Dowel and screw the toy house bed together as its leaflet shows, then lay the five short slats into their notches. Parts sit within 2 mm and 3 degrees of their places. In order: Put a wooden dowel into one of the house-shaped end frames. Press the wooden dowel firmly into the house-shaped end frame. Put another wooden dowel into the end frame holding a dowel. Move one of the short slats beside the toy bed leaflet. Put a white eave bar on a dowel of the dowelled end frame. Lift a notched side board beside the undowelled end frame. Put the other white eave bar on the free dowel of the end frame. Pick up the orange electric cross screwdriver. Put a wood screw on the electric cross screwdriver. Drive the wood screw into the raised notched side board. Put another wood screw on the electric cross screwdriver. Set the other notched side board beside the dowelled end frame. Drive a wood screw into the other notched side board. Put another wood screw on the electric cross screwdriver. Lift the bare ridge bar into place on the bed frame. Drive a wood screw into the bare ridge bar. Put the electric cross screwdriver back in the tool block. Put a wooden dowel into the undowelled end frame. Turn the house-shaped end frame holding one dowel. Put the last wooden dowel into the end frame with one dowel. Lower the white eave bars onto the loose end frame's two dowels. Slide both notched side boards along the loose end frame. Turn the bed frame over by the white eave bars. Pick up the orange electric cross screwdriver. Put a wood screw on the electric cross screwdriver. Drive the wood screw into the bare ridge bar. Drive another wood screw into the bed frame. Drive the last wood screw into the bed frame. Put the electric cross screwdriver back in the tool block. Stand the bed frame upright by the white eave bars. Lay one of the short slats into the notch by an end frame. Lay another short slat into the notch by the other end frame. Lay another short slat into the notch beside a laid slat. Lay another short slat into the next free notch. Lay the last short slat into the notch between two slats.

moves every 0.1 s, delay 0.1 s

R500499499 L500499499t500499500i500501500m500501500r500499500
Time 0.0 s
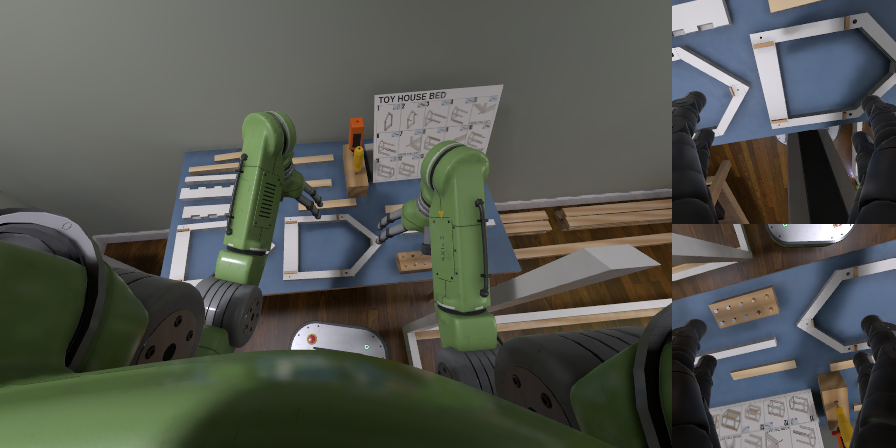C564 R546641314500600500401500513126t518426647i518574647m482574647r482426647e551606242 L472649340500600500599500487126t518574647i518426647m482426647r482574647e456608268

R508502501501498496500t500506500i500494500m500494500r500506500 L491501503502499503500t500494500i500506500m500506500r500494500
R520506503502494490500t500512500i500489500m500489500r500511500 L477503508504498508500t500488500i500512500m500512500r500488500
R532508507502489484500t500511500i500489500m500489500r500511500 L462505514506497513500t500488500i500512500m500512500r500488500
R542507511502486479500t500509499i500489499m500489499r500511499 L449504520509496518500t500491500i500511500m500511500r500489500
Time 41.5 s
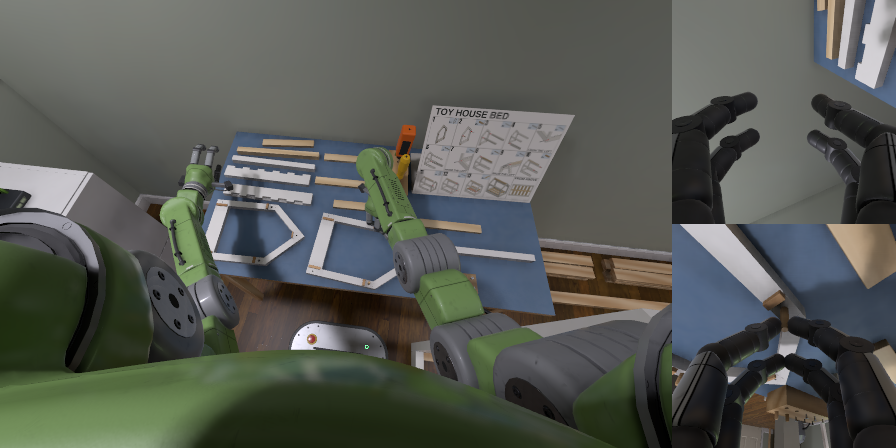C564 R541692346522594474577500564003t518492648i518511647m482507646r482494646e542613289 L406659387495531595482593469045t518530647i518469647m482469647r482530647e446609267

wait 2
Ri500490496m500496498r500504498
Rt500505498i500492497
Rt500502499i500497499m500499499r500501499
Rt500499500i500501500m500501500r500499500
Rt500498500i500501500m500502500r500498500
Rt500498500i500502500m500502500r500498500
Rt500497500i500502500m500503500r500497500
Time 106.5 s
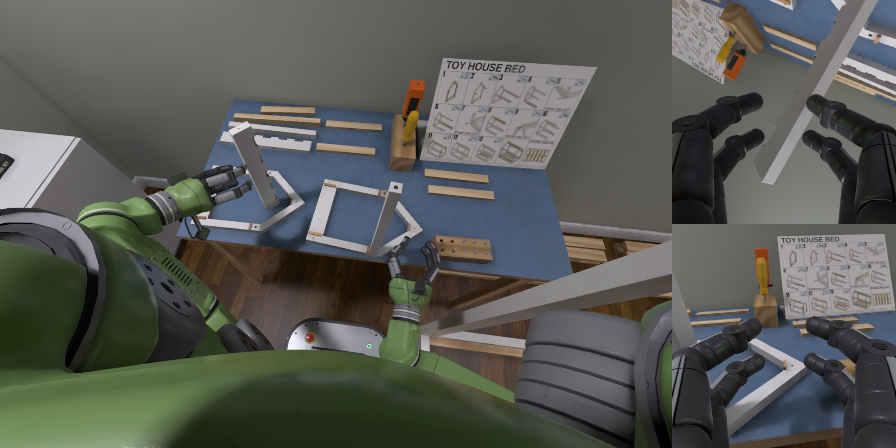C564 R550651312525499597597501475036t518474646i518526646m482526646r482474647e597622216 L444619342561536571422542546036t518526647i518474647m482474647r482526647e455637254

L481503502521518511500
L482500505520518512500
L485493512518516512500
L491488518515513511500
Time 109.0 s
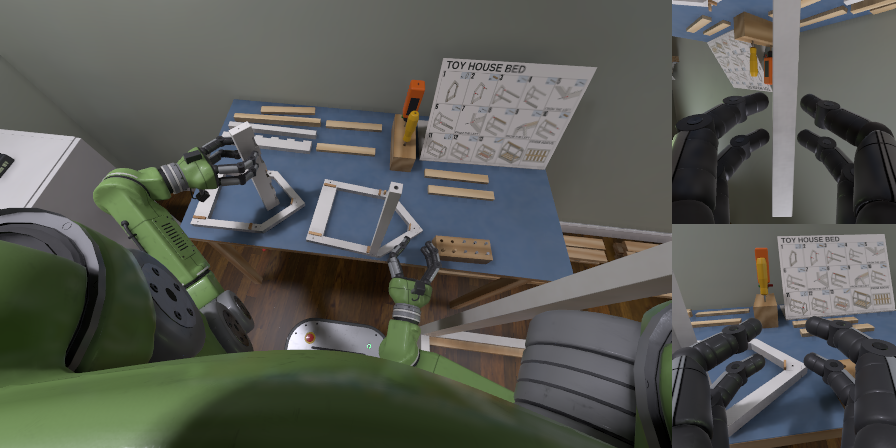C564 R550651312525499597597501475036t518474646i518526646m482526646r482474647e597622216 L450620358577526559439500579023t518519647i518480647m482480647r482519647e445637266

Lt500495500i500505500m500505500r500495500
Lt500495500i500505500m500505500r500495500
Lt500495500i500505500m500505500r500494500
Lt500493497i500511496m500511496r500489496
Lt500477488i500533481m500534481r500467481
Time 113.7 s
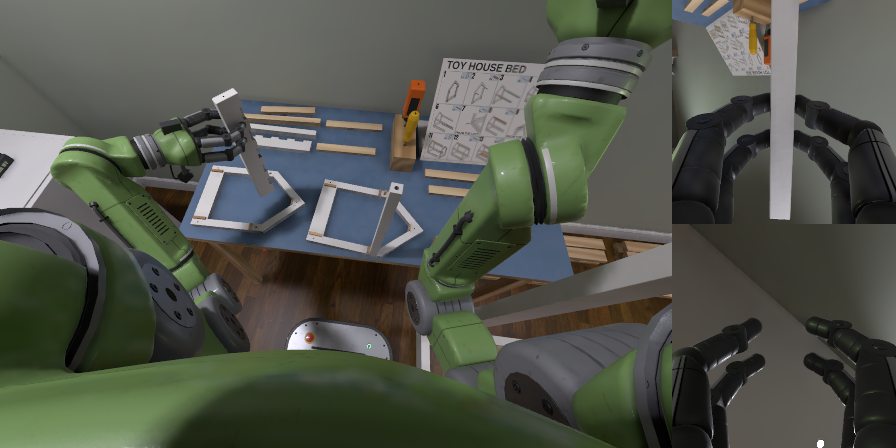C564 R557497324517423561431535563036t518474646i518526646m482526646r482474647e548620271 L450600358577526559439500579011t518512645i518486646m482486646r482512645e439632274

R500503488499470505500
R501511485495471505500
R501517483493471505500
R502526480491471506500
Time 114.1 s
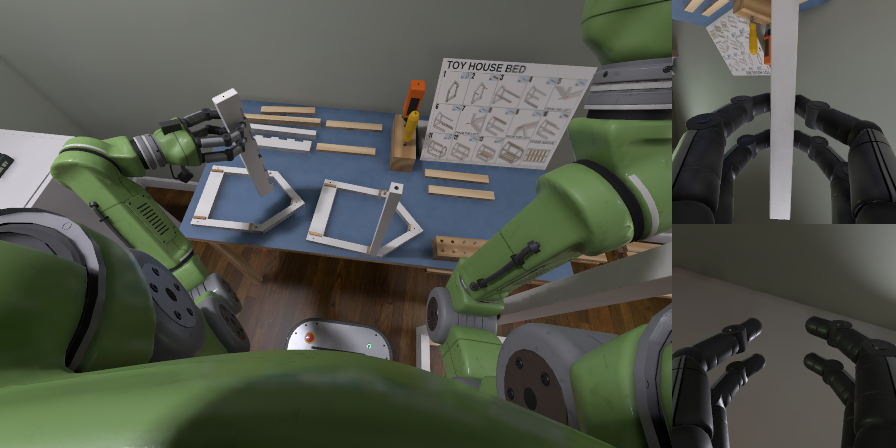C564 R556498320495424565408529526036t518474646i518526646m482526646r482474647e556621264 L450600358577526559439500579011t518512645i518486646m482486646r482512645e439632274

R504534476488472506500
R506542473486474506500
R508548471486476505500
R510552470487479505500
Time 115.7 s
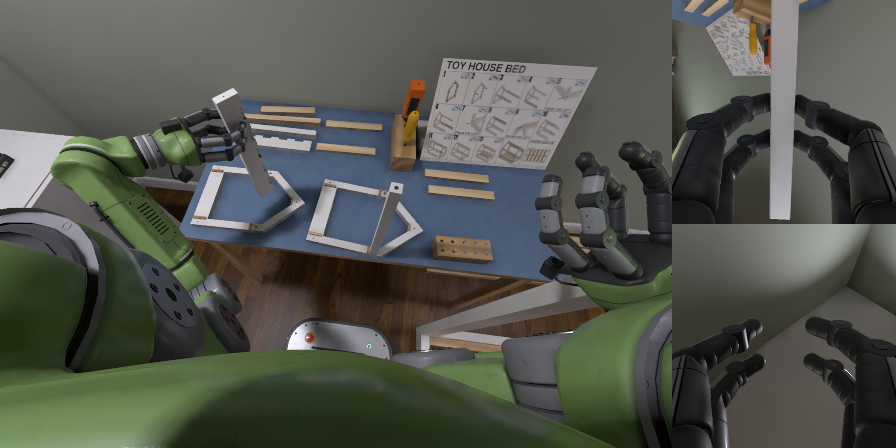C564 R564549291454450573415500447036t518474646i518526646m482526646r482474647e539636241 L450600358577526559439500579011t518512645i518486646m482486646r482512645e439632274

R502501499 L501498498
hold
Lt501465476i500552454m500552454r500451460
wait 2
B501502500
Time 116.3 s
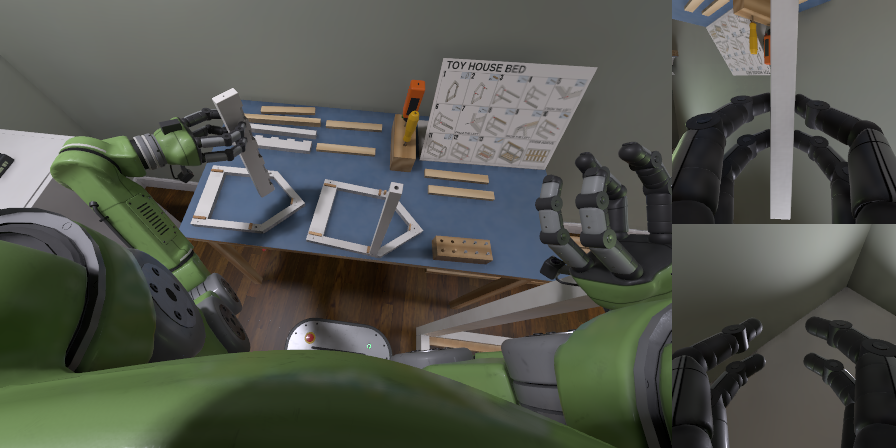C564 R564549291454450573415500447036t518474646i518526646m482526646r482474647e539636241 L450600358577526559439500579011t518512645i518486646m482486646r482513645e439632274

B502507500
B504516500
B506526500
L495501500500500499500 B509535500
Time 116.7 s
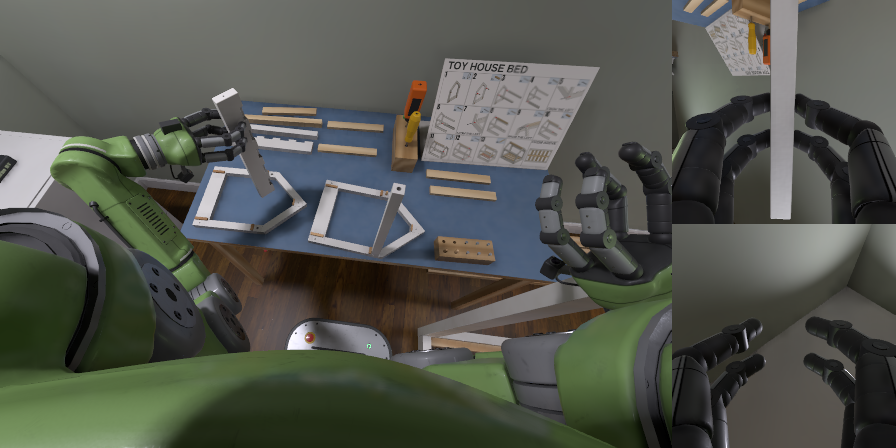C564 R564550291454449573415500447036t518474646i518526646m482526646r482474647e536636242 L449599358576526559439499579011t519512645i518486646m482486646r482513645e435632275

B510542500
R496499501 B512549500
B513554500
B515558499
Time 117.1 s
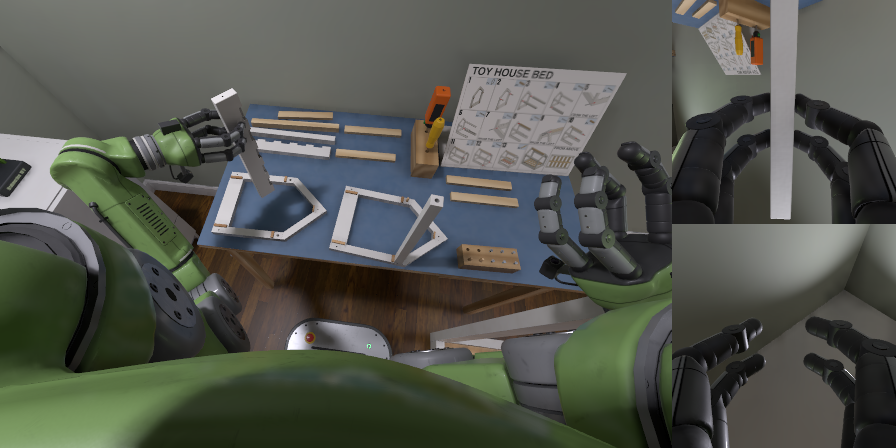C564 R564549291454450573415500447036t518474646i518526646m482526646r482474647e539636241 L450600358577526559439500579011t519512645i518486646m482486646r482513645e438632274

B515561499
B515562500
B515562500
B516561500
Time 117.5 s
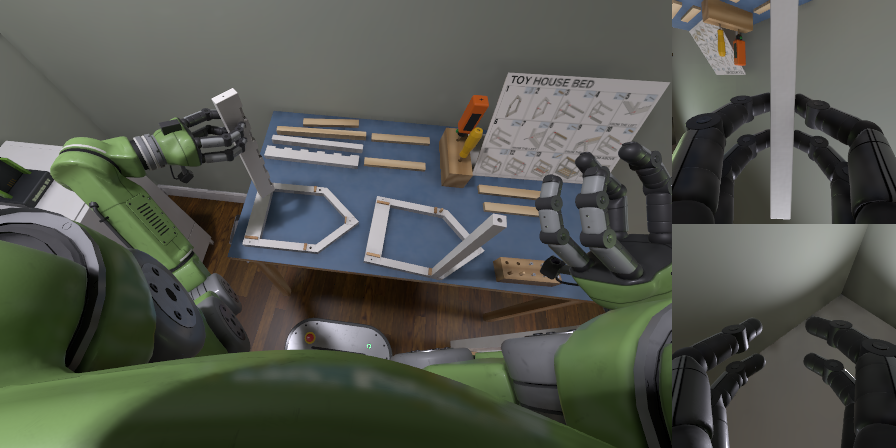C564 R564549291454450573415500447036t518474646i518526646m482526646r482474647e539636240 L450600357577526559439500579011t519512645i518486646m482486646r482513645e439632274

B515559500
B513555500
B512549500
B511542500
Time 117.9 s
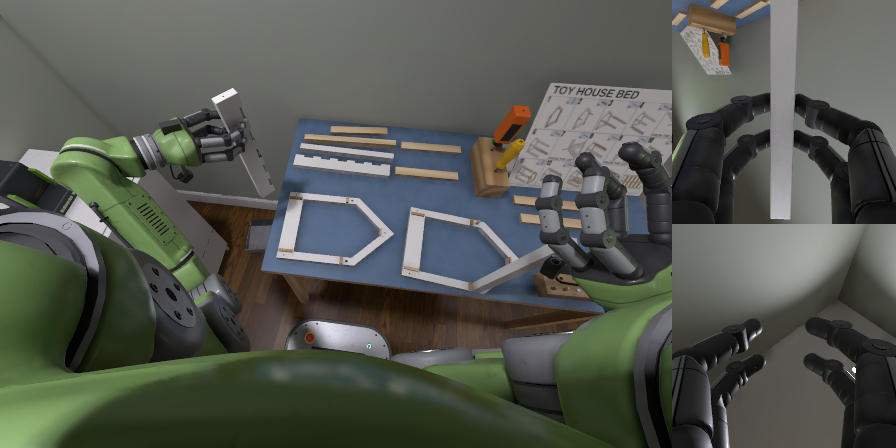C564 R564549291454450573415500447036t518474646i518526646m482526646r482474647e540636240 L450600357577525559439500579011t519512645i518486646m482486646r482513645e439632274

B509535500
B506527500
B504518500
B502509500
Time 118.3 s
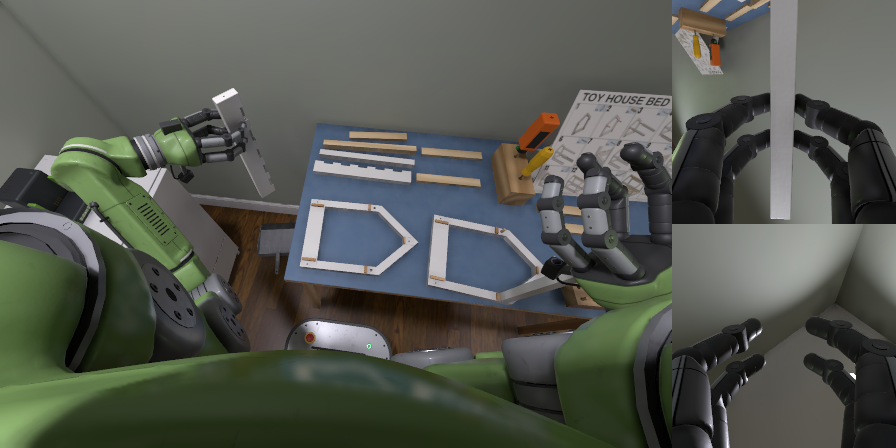C564 R565549291454450573415500447036t518474646i518526646m482526646r482474647e540636240 L451600357577525559439500579011t519512645i518486646m482486646r482513645e439632274

L503498498
hold
Lt500465476i500552453r500451461
hold
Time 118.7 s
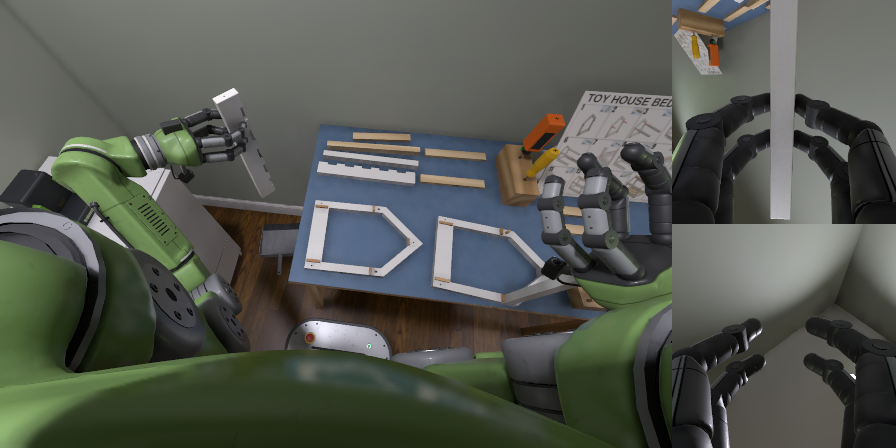C564 R565549291454450573415500447036t518474646i518526646m482526646r482474647e539636241 L450599357577526559439500579011t519512645i518486646m482486646r482513645e438632274

hold
R499500499 L499501499
R500505499e500506500 L500505499e500506500
R502513498e500514500 L501512499e500513501
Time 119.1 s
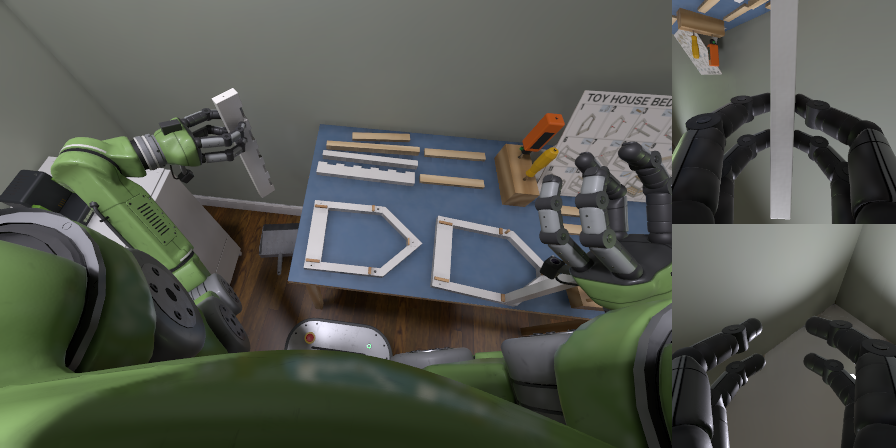C564 R564549291454450573415500447036t518474646i518526646m482526646r482474647e540636240 L450600357577525559439500579011t518512645i518486646m482486646r482513645e439632274

R502521498e499519500 L501519499e500519500
R501526499e495521500 L501524499e502522498
R500524499e496521500 L501524499e501522498
R500521499e499521500 L500521499e501521499
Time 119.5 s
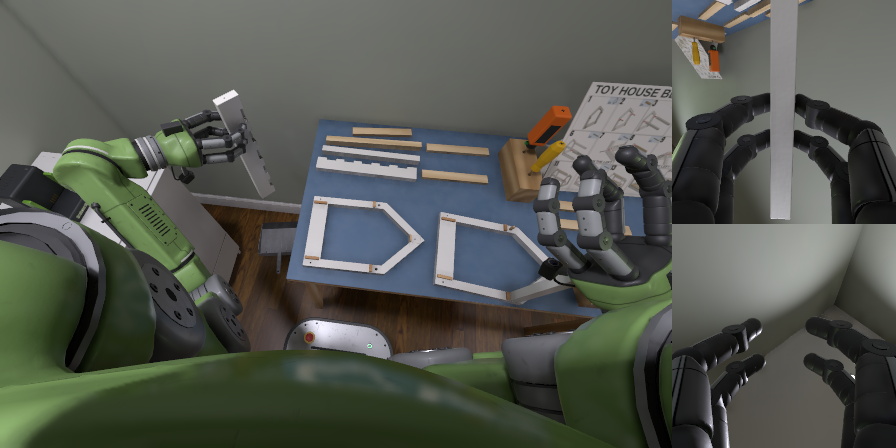C564 R564551291454450573415500447036t518474646i518526646m482526646r482474647e538637240 L450601358577526559439500579011t518512645i518486646m482486646r482513645e439634273

R500520499e501521500 L500519498e500520500
R501520499e501521500 L501519498e500521500
R501520499e501521500 L501519499e500521501
R500517499e503521500 L500516499e498520502
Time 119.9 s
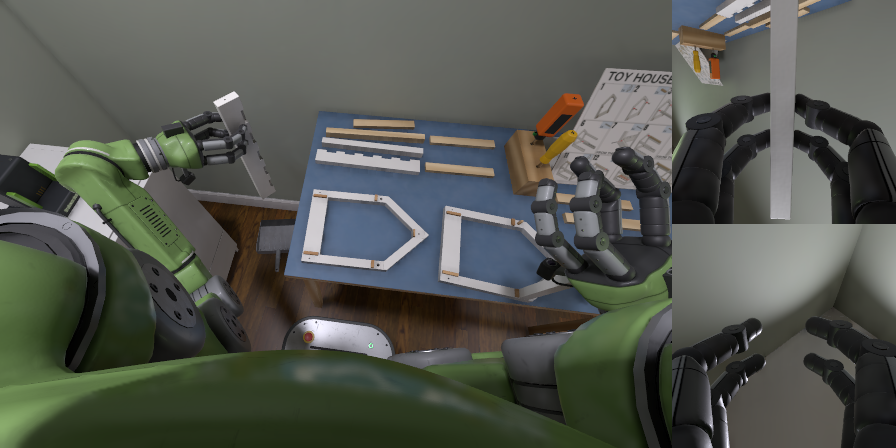C564 R564551291454450573415500447036t518474646i518526646m482526646r482474647e538636240 L450601357577526559439500579011t518512645i518486646m482486646r482513645e439633273

R500510499e507517501 L500509499e497515503
hold
hold
hold
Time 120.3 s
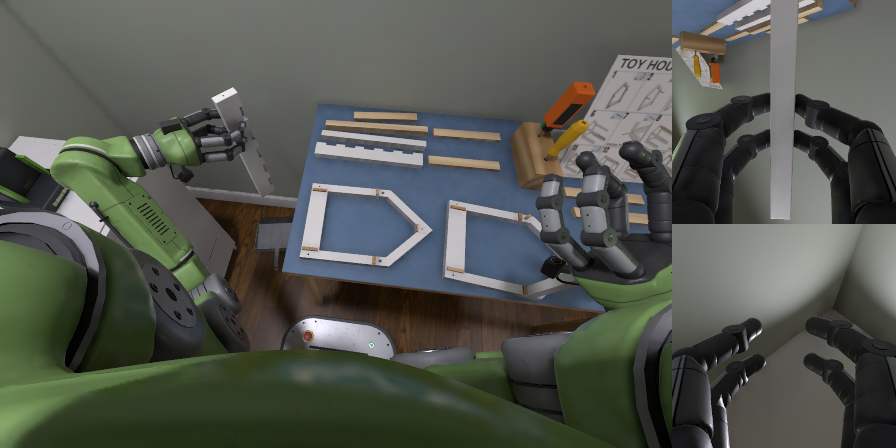C564 R564549292454450573415500447036t518474646i518526646m482526646r482474647e540636240 L450599357577525559439500579011t518512645i518486646m482486646r482513645e439632274

hold
hold
R498494513495498504500t500501500i500499500r500501500e504496497 Le500501500
R495488530489496508500t500509498i500486497m500487497r500515496
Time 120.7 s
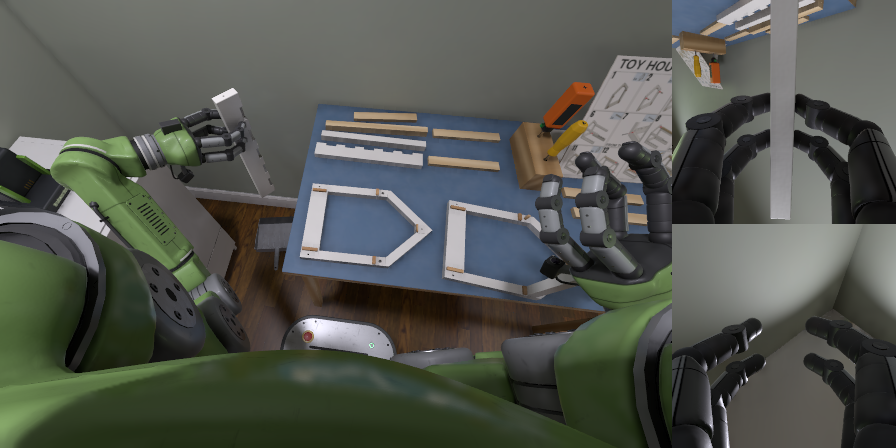C564 R564549292454450574415499447036t518474646i518526646m482526646r482474647e540635240 L450600357577525559439500579011t518512645i518486646m482486646r482513645e439633274

R492488544483494512500t500502500i500498500m500498500r500503500
R491492554479493516500t500506499i500491498m500491498r500510498
R490498558476493518500t500498501i500504501m500503501r500496501
R490505557474493518500m500502501
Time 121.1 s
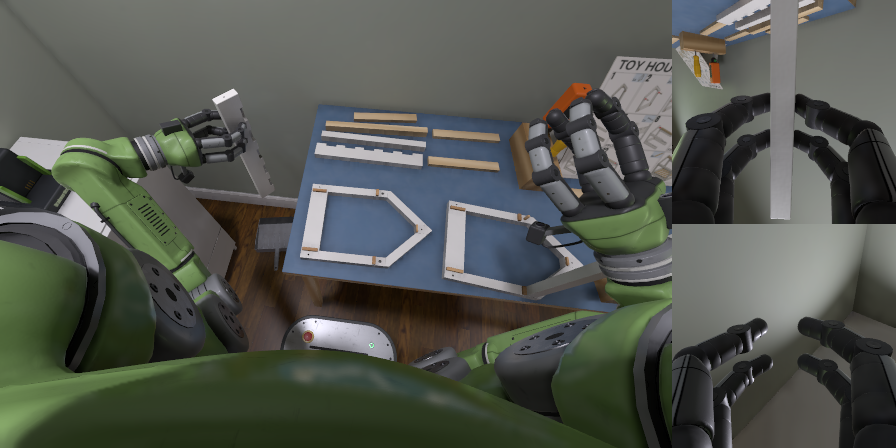C564 R561546310454460579423474442025t518479646i518520645m482520645r482481646e550634241 L450600358577525559439500579011t518512645i518486646m482486646r482513645e439633274

R490511555473494518500
R490516552472495517500i500502501m500502501r500497501
R491520550471495517500
R492523548471496516500
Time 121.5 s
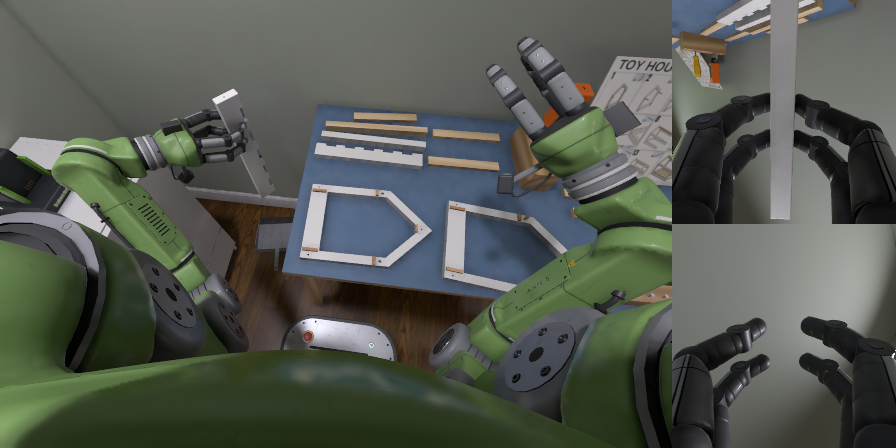C564 R557550335453480586441435453029t518478646i518522646m482522646r482478646e559628250 L450600357577526559439500579011t518512645i518486646m482486646r482513645e439633274

R493526546471497515500
R493528544470498514500
R493530542469499513500
R493532540469500512500 Lt499465477i501552452m501551453r501451461
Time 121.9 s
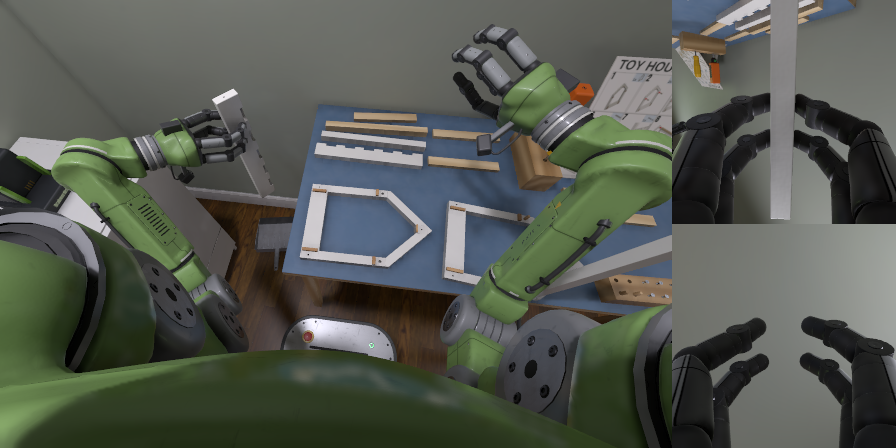C564 R553564358449510586463408489029t518478646i518523647m482522647r482477647e564619266 L450600357577526559439500579011t518512645i518486646m482486646r482513645e438633274

R493534538469501511500
R494536536468502509500
R494538534468504507500
R495539533468506505500
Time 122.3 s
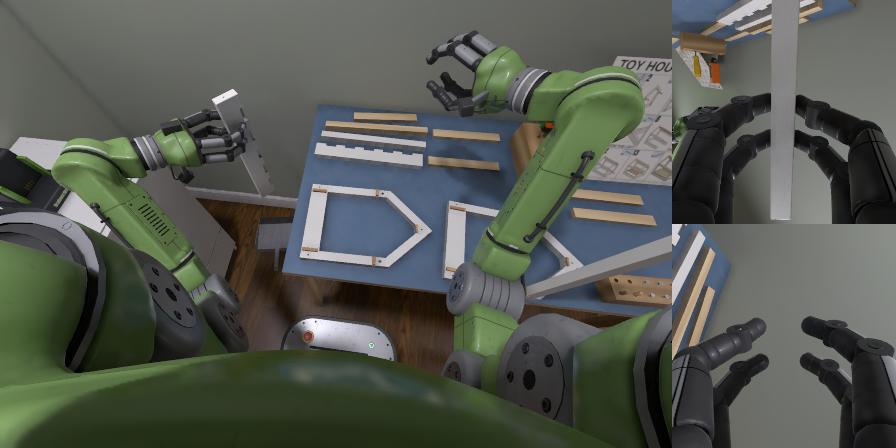C564 R550578372446535577477407527029t518478646i518523647m482522647r482477647e565612276 L450600357577526559439500579010t518512645i518486646m482486646r482513645e439633274

R495541531468507503500
R495543528468508501500
R495545526469510498500
R495546524470511495500
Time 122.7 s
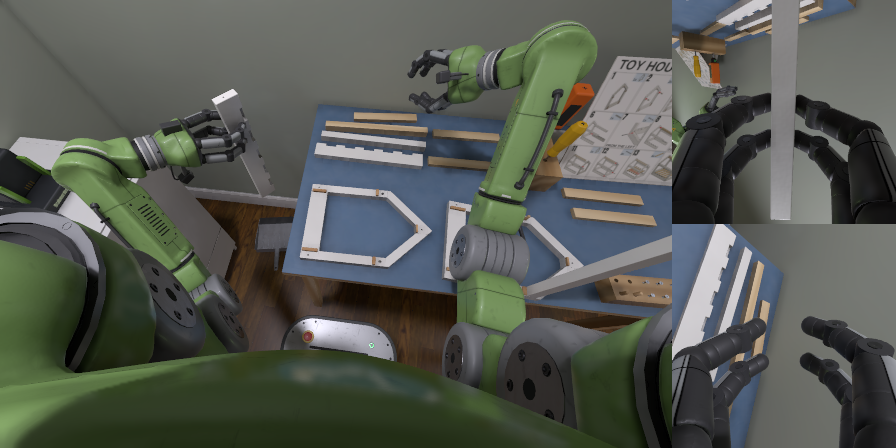C564 R547599387451568554488433573029t518478646i518523647m482522647r482477647e563599293 L450600357577526559439500579010t518512645i518486646m482486646r482513645e439633274

R495546520471512492500
R496547517472514489500e485457529 Le500501501
R496547514475515486500e482461530
R496545510478515482500
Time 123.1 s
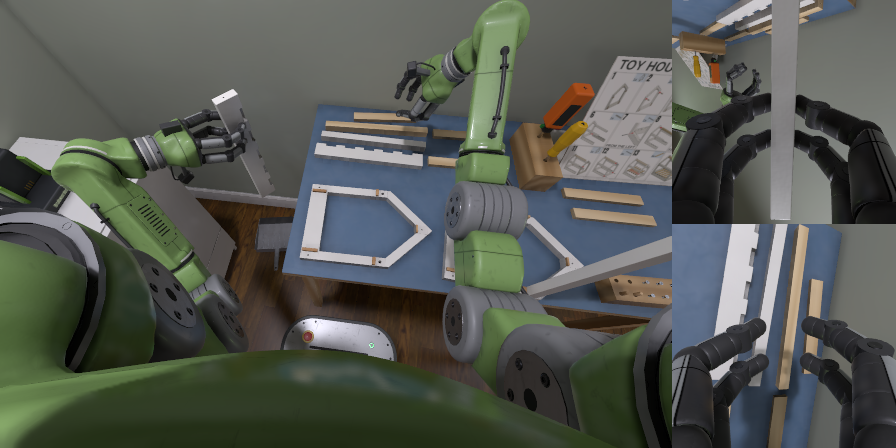C564 R546621395468591527498471596029t518478646i518523647m482522647r482477647e557584306 L450600357577526559439500579010t518512645i518486646m482486646r482513645e438634273

R497539506482515480500
R498533503487514481500e478489524 Le500501501
R499529501493509486500e484503516 Le499501502
R500525500498504492500
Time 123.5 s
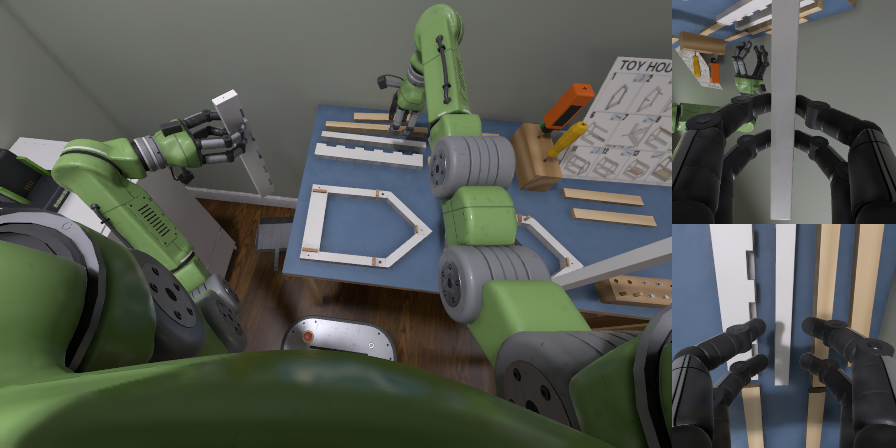C564 R546636398493600507512493599029t518478646i518523647m482522647r482477647e551578315 L450600357577526559439500579010t518512645i518486646m482486645r482513645e439634273

R501514499500502497500
hold
hold
R500500499
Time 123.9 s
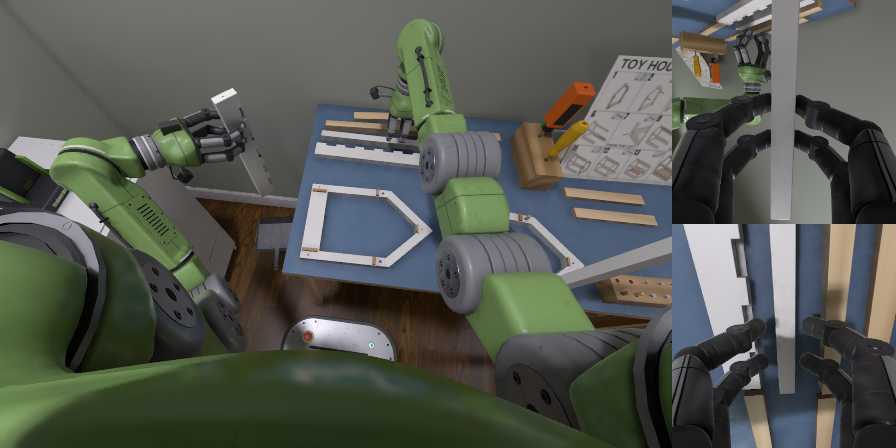C564 R546642398501600505515495599029t518478646i518523647m482522647r482477647e549579317 L450599357577526559439500579010t518512645i518486646m482486645r482513645e438633274

R500500499
R500501499
R500508499
R500515500
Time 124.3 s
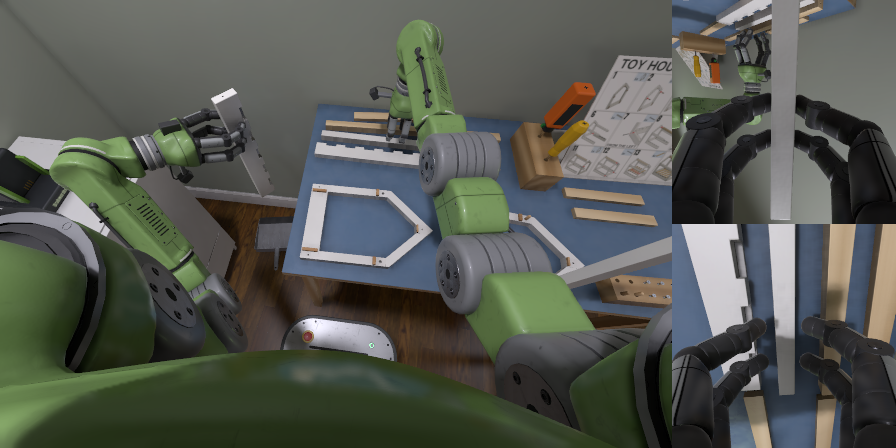C564 R546643398501600505515495599029t518478646i518523647m482522647r482477647e549580318 L450600357577525559439500579010t518512645i518486646m482486645r482513645e438633274

R501519500
R501517500501499499500
R501514499
R500511498
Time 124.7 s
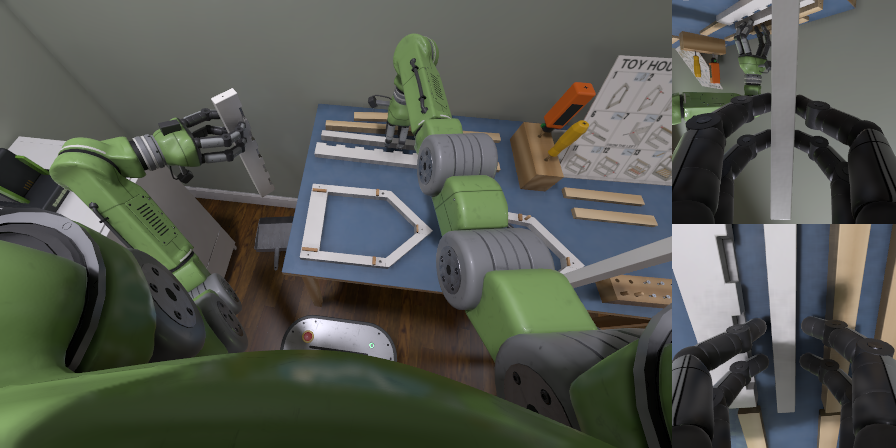C564 R546651399501600505514495599029t518478646i518523647m482522647r482477647e548582318 L450600357577526559439500579010t518512645i518486646m482486645r482513645e438633274

R501506499
Lt501465477m500551454r500452462
hold
Rt500502500i500497500m500497500r500501501
